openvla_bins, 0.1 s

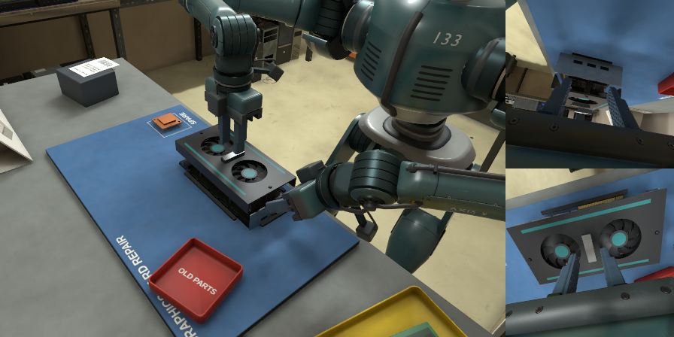R -42 -52 737, -5 78 62, 65 50 -57, 33. L 60 54 674, -48 20 85, -76 38 -52, 55. Base. Camera 544, 5 -78 -63

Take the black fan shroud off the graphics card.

129 130 131 129 129 129 77 126 129 132 128 128 128 127 128 128 128
